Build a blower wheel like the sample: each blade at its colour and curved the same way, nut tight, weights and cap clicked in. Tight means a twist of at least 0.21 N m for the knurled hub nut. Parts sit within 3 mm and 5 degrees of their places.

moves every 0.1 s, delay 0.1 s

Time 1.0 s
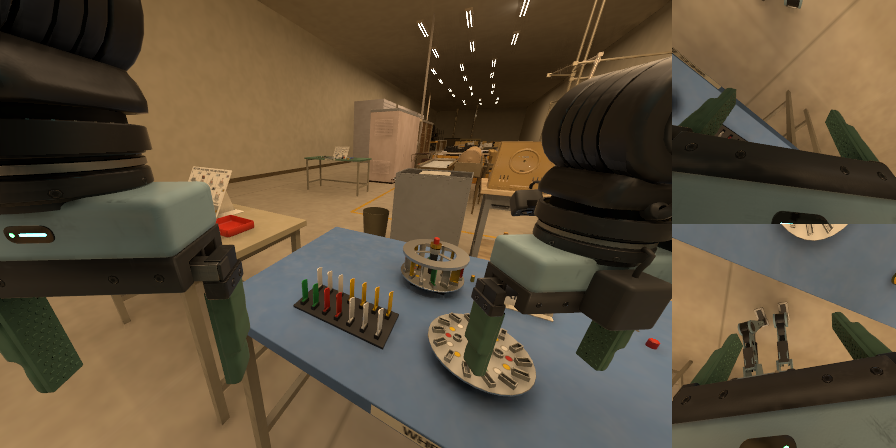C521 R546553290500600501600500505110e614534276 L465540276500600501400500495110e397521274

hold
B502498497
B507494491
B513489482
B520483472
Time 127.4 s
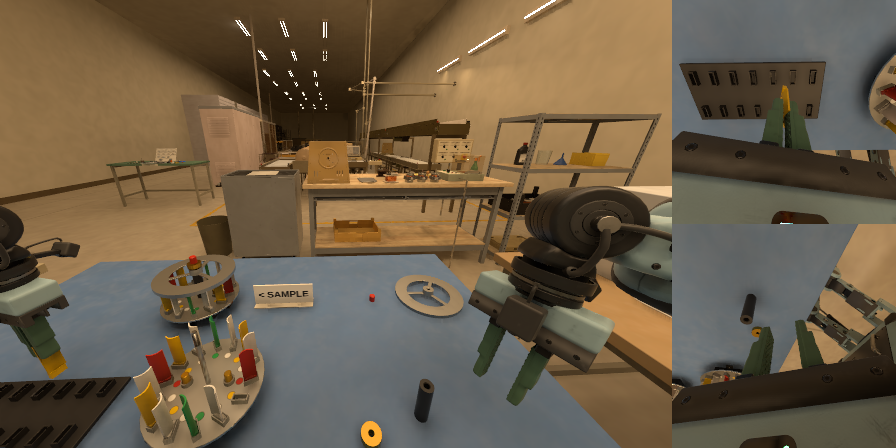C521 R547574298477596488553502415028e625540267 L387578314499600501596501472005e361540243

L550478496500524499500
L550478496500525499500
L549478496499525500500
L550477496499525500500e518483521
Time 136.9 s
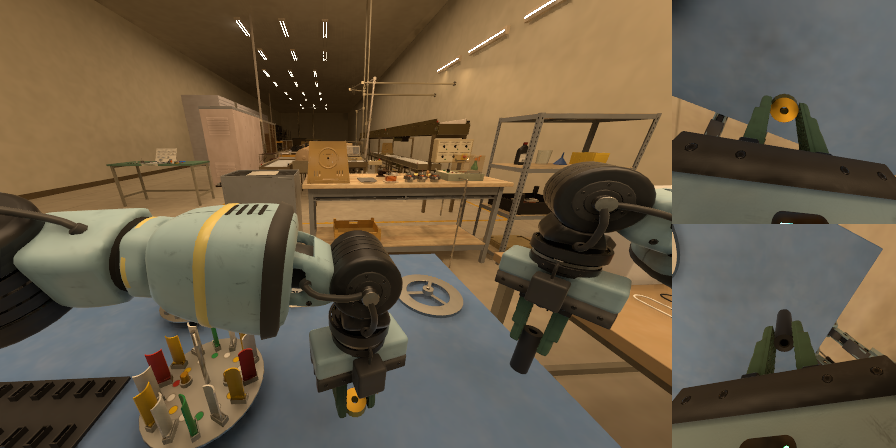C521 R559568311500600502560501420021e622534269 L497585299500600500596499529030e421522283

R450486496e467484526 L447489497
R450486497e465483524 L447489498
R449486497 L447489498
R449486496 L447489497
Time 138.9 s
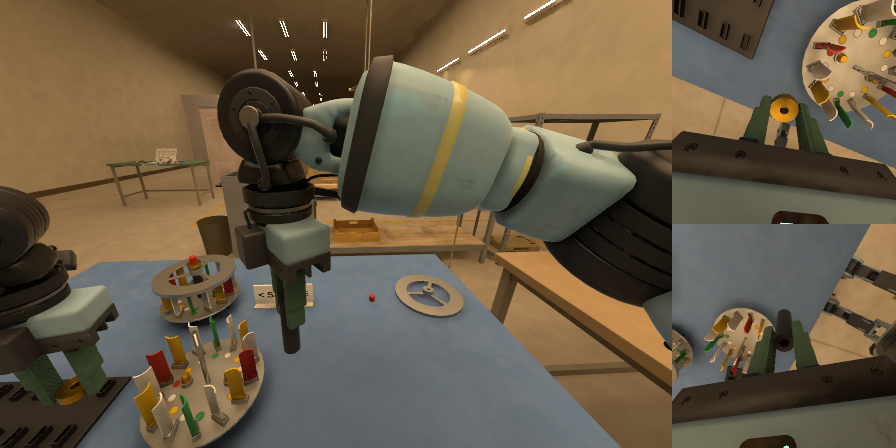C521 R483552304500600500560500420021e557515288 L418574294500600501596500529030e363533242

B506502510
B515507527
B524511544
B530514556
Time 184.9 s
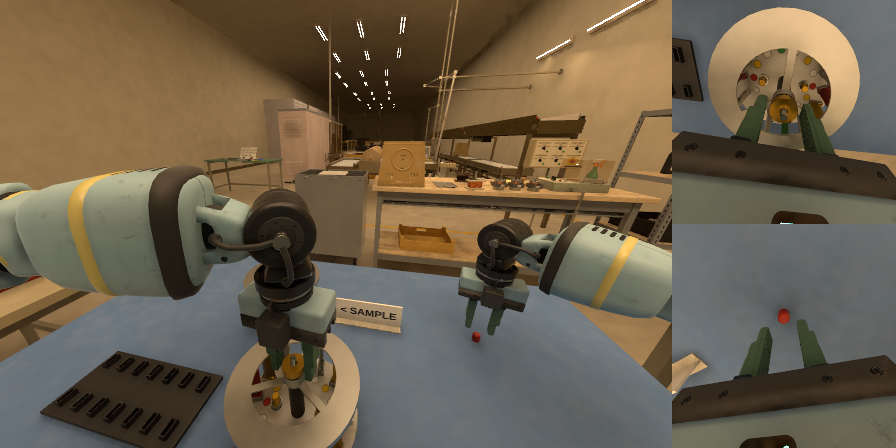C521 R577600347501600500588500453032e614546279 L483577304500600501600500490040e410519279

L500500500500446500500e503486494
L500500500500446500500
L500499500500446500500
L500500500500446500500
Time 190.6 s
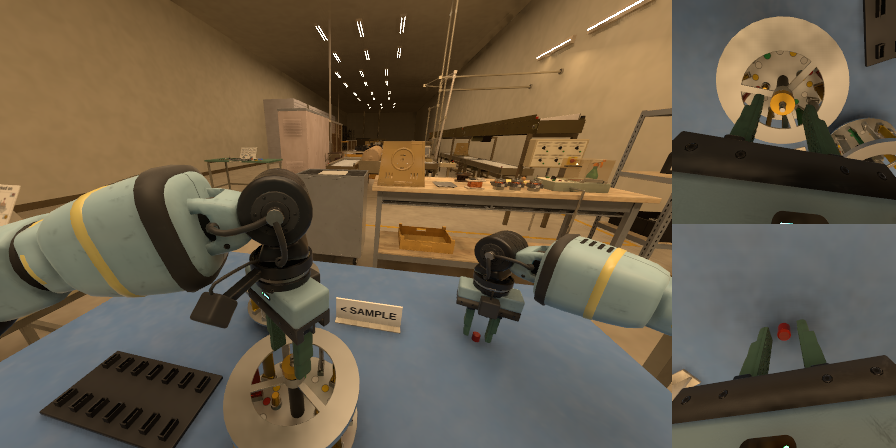C521 R578608348500600501589500454031e613550279 L477567304499600499425500566048e406530282

R499499499 L450488497500482500500e458487475
R498489499 L447493497500481500500e457496474
R495481498 L447495497500480500500e459503474
R481475492 L447493497500480500500e462502472
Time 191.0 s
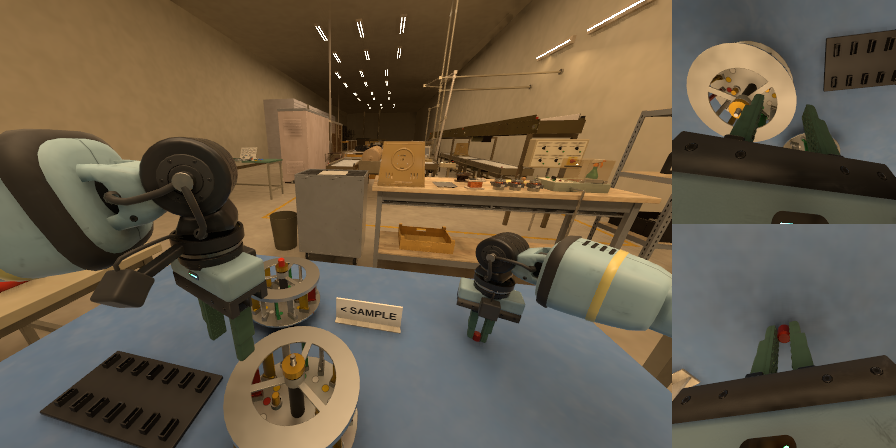C521 R577605348500600501588501453015e614548279 L458563303500600500411500545048e387527270

R465475485 L448494496500481500500
R456476481499500499500 L447494496500481500500
R453479479e488487508 L447495497499481501500
R452480479e485487509 L448497498499481501500
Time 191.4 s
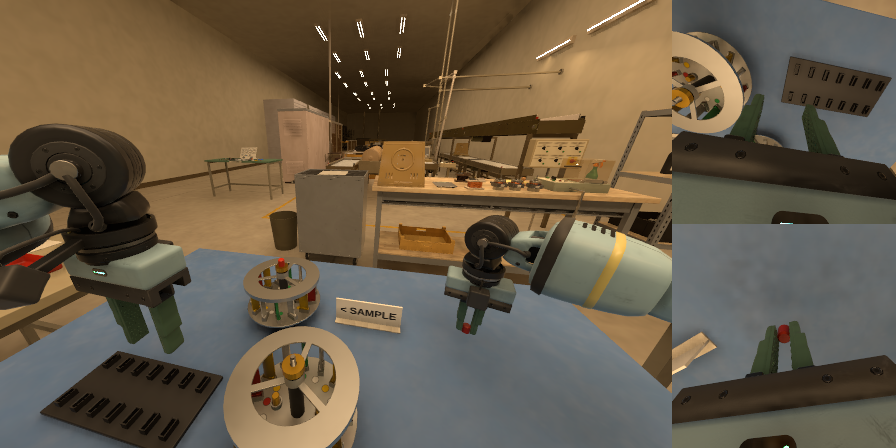C521 R562595341500600501588500453015e610543281 L435560301500600500402500517048e373530258

R453481480e483486509 L453501497500482500500
R453480480 L467507498500488500500
R452480479 L481511499500493501500
R453481480 L493508500
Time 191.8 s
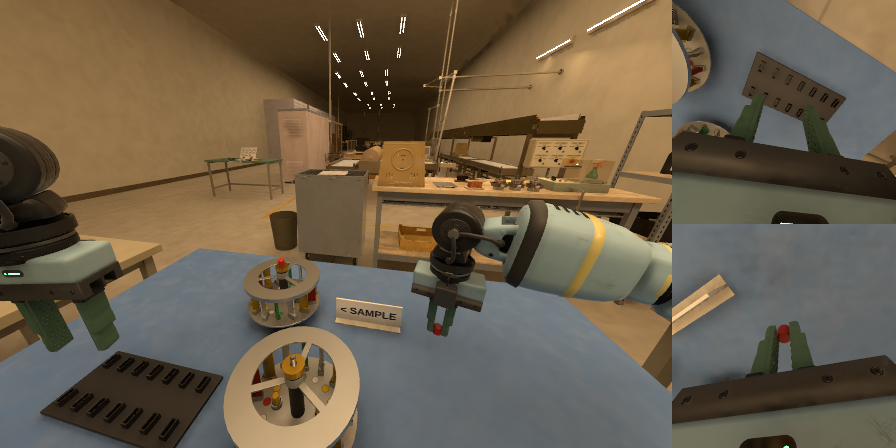C521 R539585331500600501588500453015e602538286 L417562300500600499400500494048e366534249

R453482480
R452480479
R452480479 L500500500
R453480480e466483507
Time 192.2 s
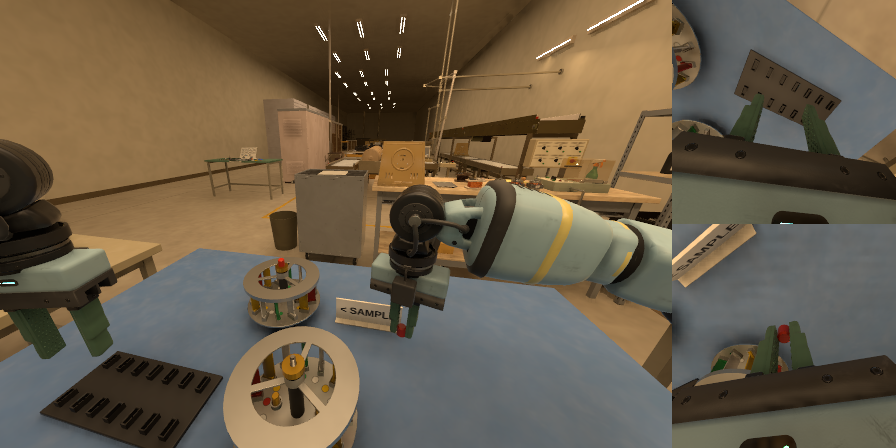C521 R520578323500600500588500453015e588532290 L417563300500600499400500494048e366534249

R452480480
R452481480
R452481480500500500500
R453483480
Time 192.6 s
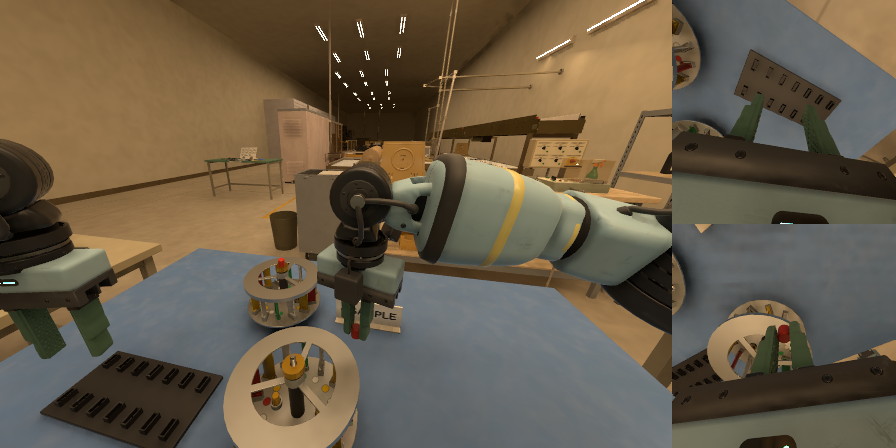C521 R500569314500600500588500453015e571526292 L417563300500600499400500494048e366534249

R455487481
R467497486
R481506492
R493507497
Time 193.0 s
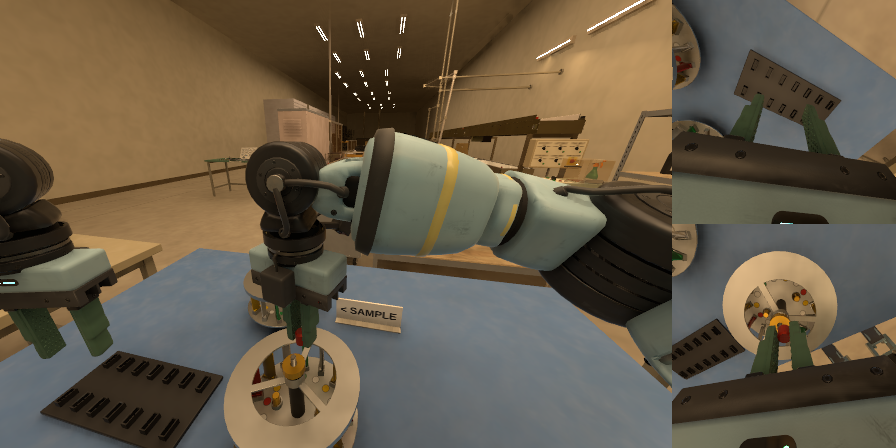C521 R483566307500600500588500453015e558524292 L417563300500600500400500494048e366534249

R498503499
hold
hold
R500505500
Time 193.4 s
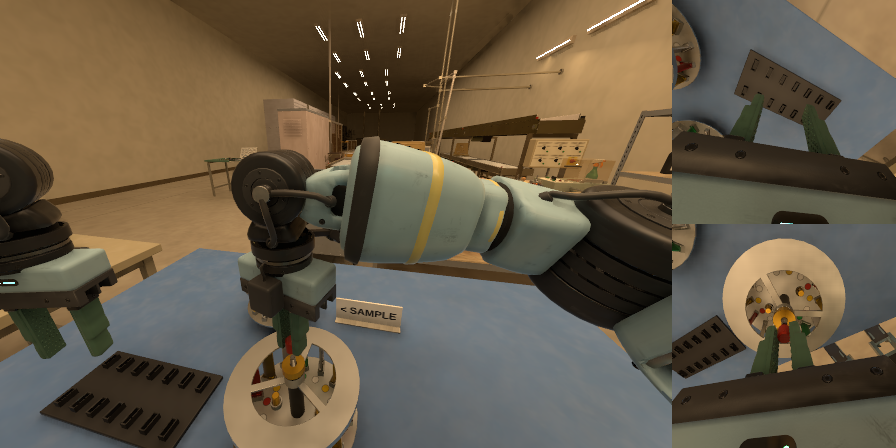C521 R482567306499600500588501453015e558524292 L417563300500600500400500494048e366534249

R500510500501500500500
R500510500e502500500
R500508500
R500507500
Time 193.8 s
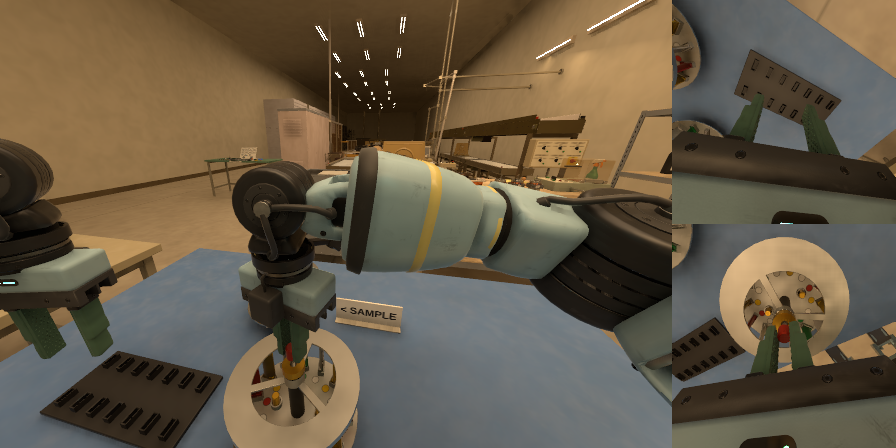C521 R482571306499600501588501453015e558525292 L417563300500600499400500494048e366534249

R500507500
R500507500
R500507500
R500506500
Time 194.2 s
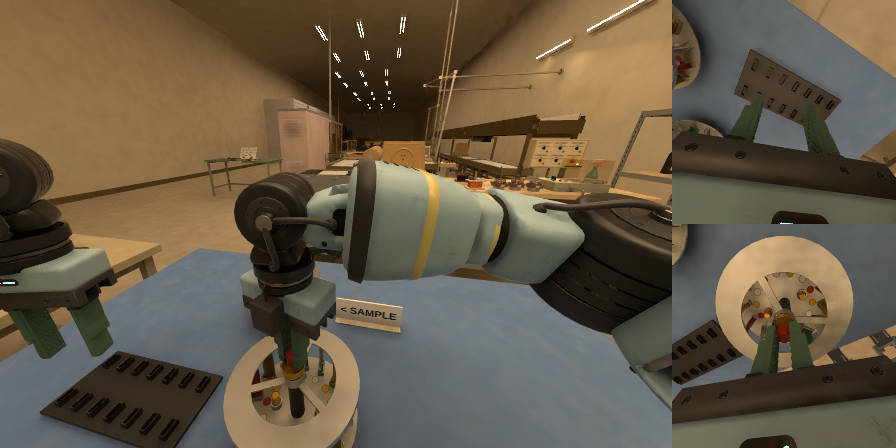C521 R482573306499600501588501453015e558526293 L417563300500600499400500494048e366534249

R500507500
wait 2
R500504500
R500502500
R500500500
R500499500
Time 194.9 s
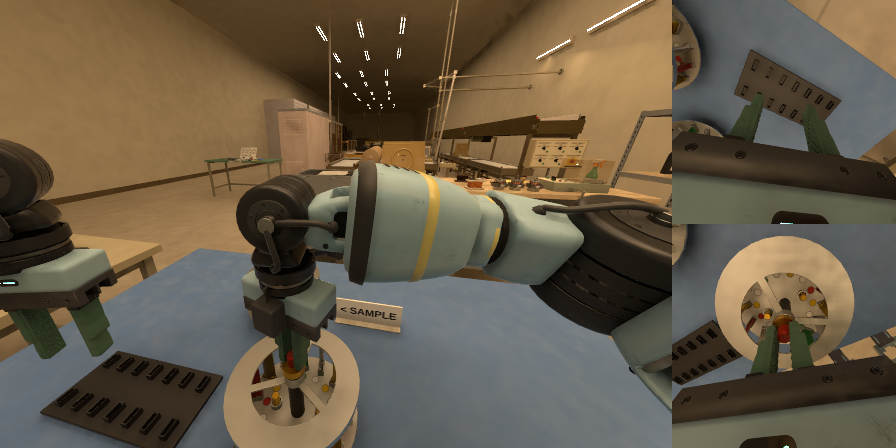C521 R482574306499600501588501453015e559526293 L417563300500600499400500494048e366534249

R500498500
hold
hold
R500498500500500500517
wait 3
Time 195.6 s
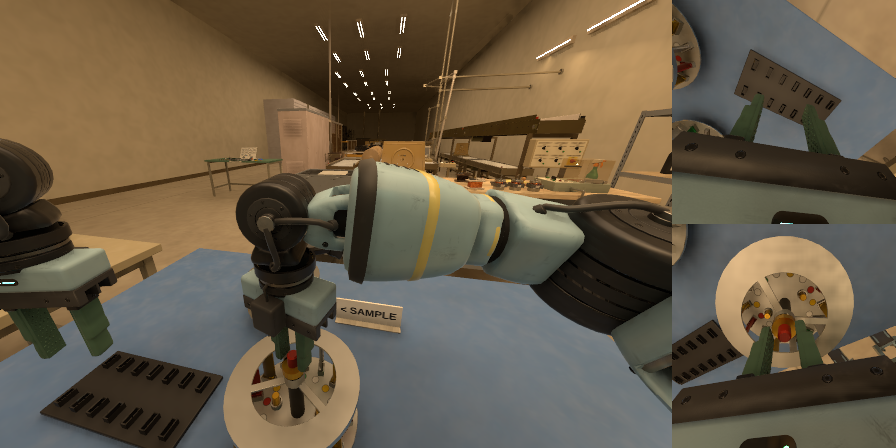C521 R482573306499600501588501453032e559526293 L417563300500600500400500494048e366534249

R500494500
R501483499
R512476498
R532475496
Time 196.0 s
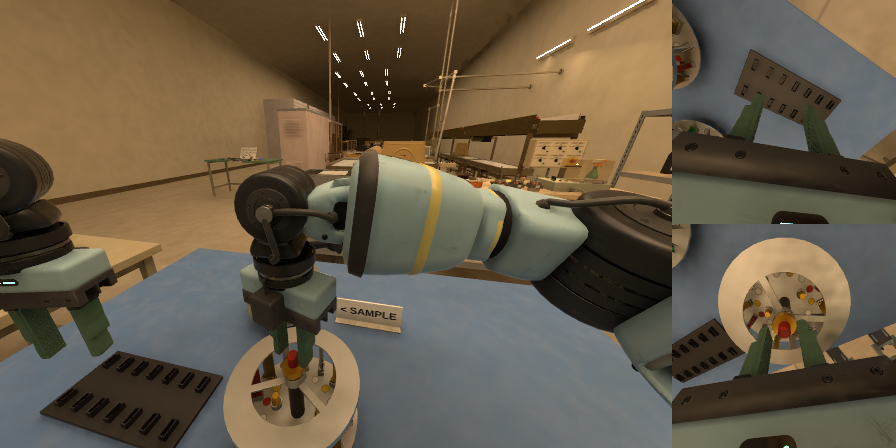C521 R482568306499600501588501453032e560523292 L417563300500600499400500494048e366534249

R548479495500500500540
R554484494500500500540
R555488493500500500540e552496488
R556489492500500500530
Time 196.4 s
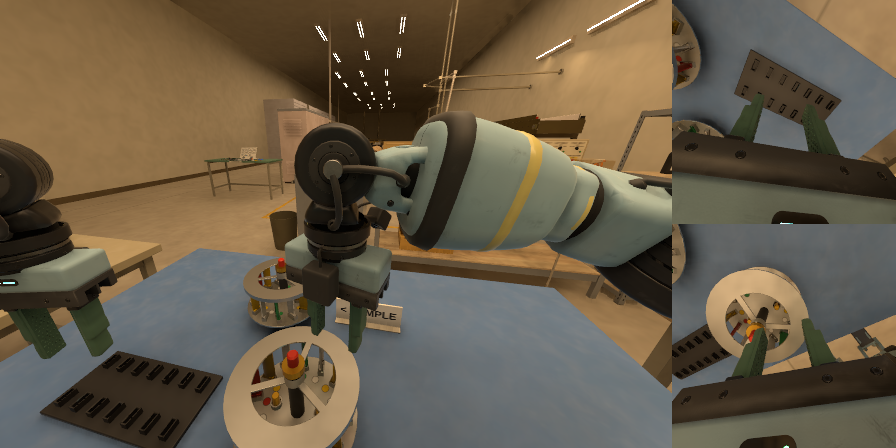C521 R502560304499600502588502453057e581521288 L417563300500600499400500494048e366534249

R556489492
R557488493
R556489493e546504477
R555492493e543505475
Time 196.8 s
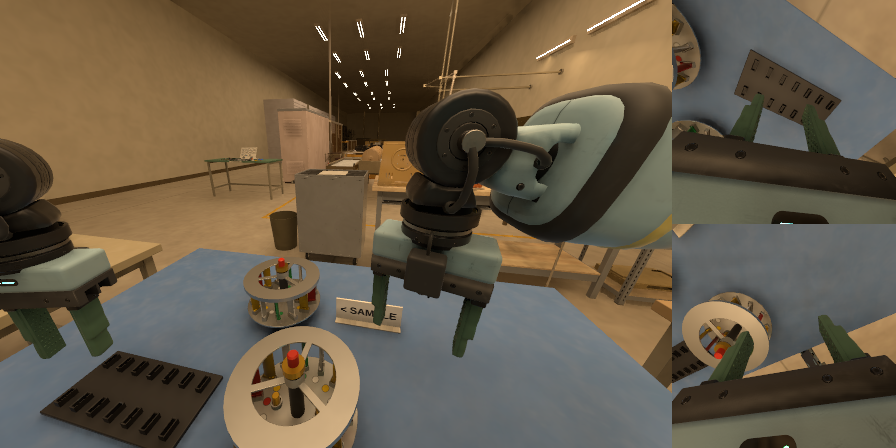C521 R527555301498600502588502453080e602522280 L417563300500600500400500494048e366534249

R545499494e536508478
R529508497
R514510499
R505505500
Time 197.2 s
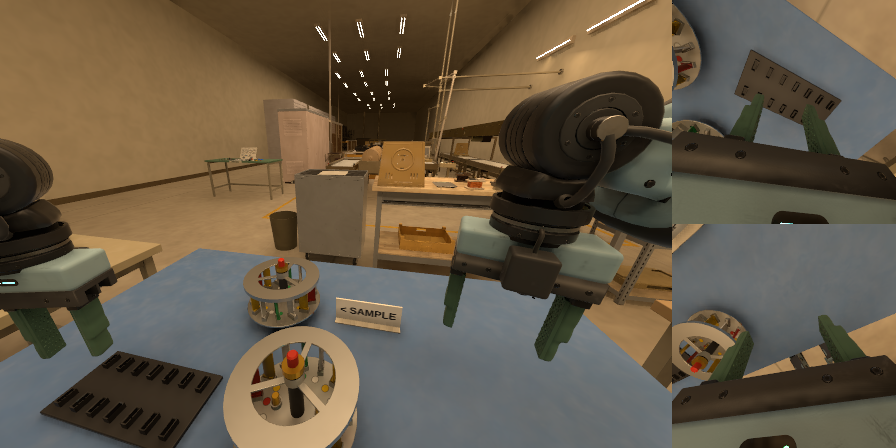C521 R544556299499600502588502453080e614526274 L417563300500600500400500494048e366534249

R501501500
hold
hold
hold
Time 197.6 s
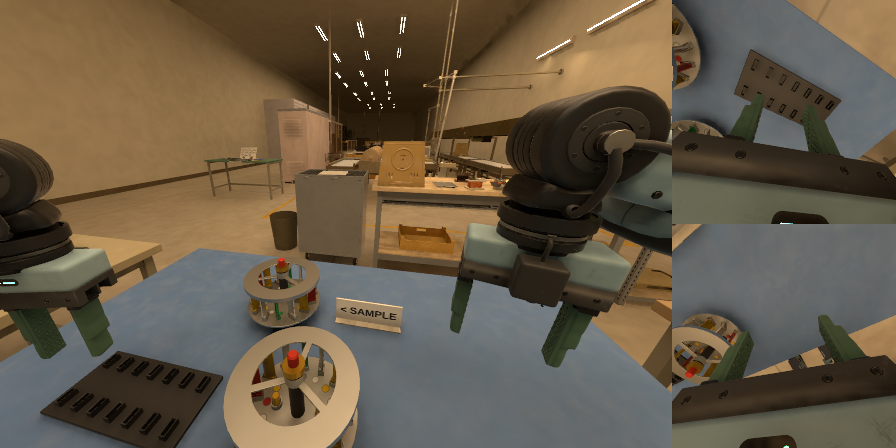C521 R544556299499600502588502453080e614526273 L417563300500600499400500494048e366534249

hold
hold
hold
hold
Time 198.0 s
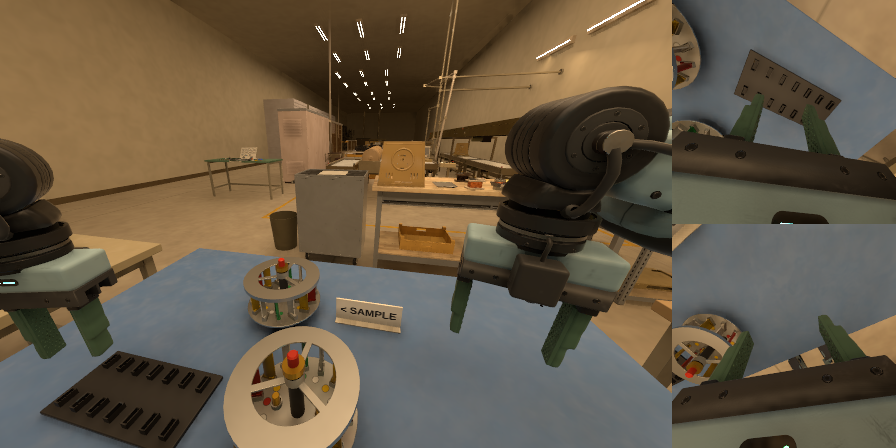C521 R544556299499600501588501453080e614526273 L417563300500600499400500494048e366534249

hold
hold
hold
hold
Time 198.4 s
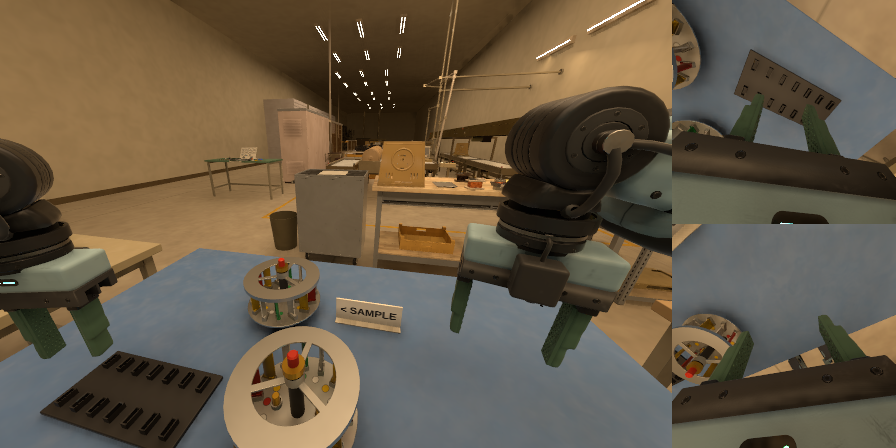C521 R544556299499600501588501453080e614526273 L417563300500600499400500494048e366534249

done
